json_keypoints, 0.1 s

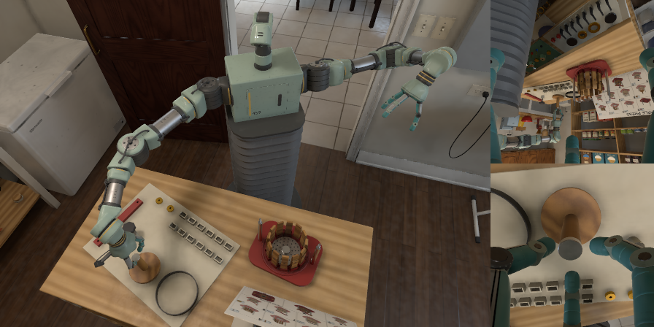R 530 -591 162, 0 0 -100, -99 -16 0, 42, tips 0 -29 147, 25 15 146, -25 14 147. L 257 466 363, 22 -54 -82, 65 71 -29, 142, tips 0 82 147, 71 -41 147, -71 -41 147. Base. Camera 1009 -220 1279, -58 7 -81, 18 98 -4
{"right": {"points": [530.6, -590.6, 281.6, 561.1, -585.7, 161.6, 499.7, -595.4, 161.7], "thumb": [0.0, -28.9, 146.8], "index": [25.3, 15.0, 146.4], "middle": [-25.1, 14.3, 146.6]}, "left": {"points": [230.5, 530.4, 460.8, 309.1, 523.4, 339.4, 204.3, 409.0, 386.3], "thumb": [0.0, 82.0, 146.6], "index": [71.1, -41.0, 146.5], "middle": [-71.1, -41.0, 146.5]}, "base": [0.0, 0.0, 0.000]}

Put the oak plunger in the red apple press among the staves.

{"right": {"points": [531.7, -589.2, 281.4, 562.2, -584.3, 161.4, 500.8, -594.0, 161.5], "thumb": [0.0, -28.8, 146.7], "index": [25.2, 14.7, 146.7], "middle": [-24.7, 14.7, 146.5]}, "left": {"points": [230.6, 530.3, 460.8, 309.2, 523.3, 339.4, 204.4, 408.9, 386.3]}, "base": [0.0, 0.1, 0.000]}
